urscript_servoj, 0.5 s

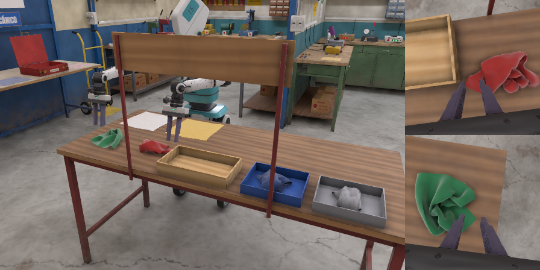R joints 85 30 -81 45 80 -78 14, 685 -314 874, 24 3 -97, 1 -100 -3, 40. L joints 89 17 -91 48 81 -74 32, 697 182 874, 29 0 -96, 1 -100 0, 34. Torso joints 312. Base. Camera 1968 961 1523, -83 -40 -39, -43 90 0
servoj([1.4891, 0.5227, -1.4105, 0.7867, 1.4046, -1.3642, 0.2522]) # right
rq_move(176) # right
servoj([1.5511, 0.3050, -1.5896, 0.8311, 1.4192, -1.2832, 0.5589]) # left
rq_move(187) # left
set_torso([0.312])
set_base([0.000, 0.000, 0.0000])

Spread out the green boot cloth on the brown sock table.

servoj([1.4744, 0.5084, -1.4084, 0.7583, 1.4008, -1.3481, 0.2378]) # right
servoj([1.5348, 0.2871, -1.5880, 0.7974, 1.4145, -1.2682, 0.5451]) # left
set_base([0.000, 0.000, -0.0001])
